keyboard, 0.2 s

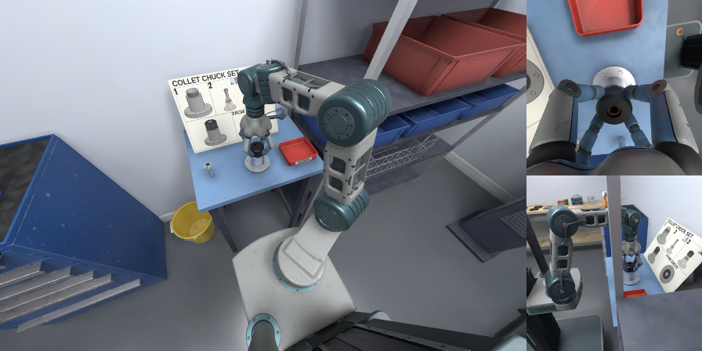R -26 504 493, 0 100 0, -54 0 -84, 50, tips 0 -35 156, 34 0 156, 0 34 157, -35 0 157. Camera 601, 0 81 58, 100 0 0

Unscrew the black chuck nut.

> q26 x15 thumb 0 -2 2 index 2 0 1 middle -1 2 1 ring -2 0 2
